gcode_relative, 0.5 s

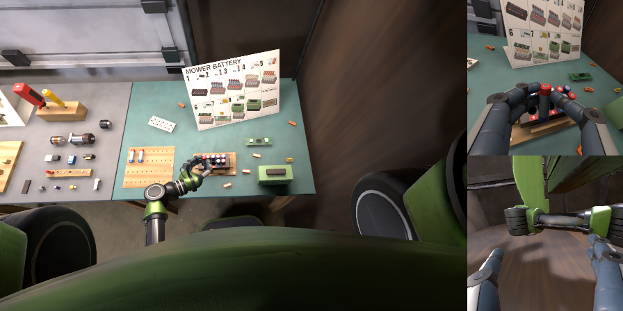R -2 -227 1275, -13 -2 99, -99 3 -13, 126, tips 0 -75 146, 12 74 147, -12 74 147. L 400 79 976, 79 -44 -42, -42 -90 14, 12, tips 0 15 144, 12 -15 146, -12 -14 146. Base. Head -7 68. Camera 84 -7 1794, 37 -4 -93, -12 -99 0

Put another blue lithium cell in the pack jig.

T2 G91 G1 X-2.7 Y-20.1 Z-2.8 A-5.3 B-17.8 C8.0 S0.0
